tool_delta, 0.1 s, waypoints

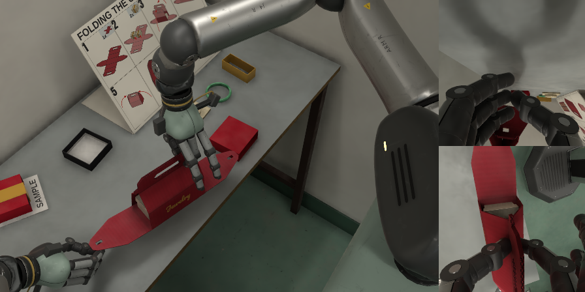R -76 898 659, 4 98 -20, 66 -18 -73, 0, tips 0 -8 142, 23 78 145, 0 7 144, -23 79 145. L -267 1020 504, 60 60 52, -66 0 75, 0, tips 0 7 145, 23 -6 146, 0 -7 147, -23 -3 146. Base. Camera 1089, 0 79 61, 100 0 0

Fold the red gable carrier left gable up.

R501498510500501500500t500521486i500501500m500472484r500500500 L502500502500500500500t500498499i500499500m500503499r500499500 B500500500
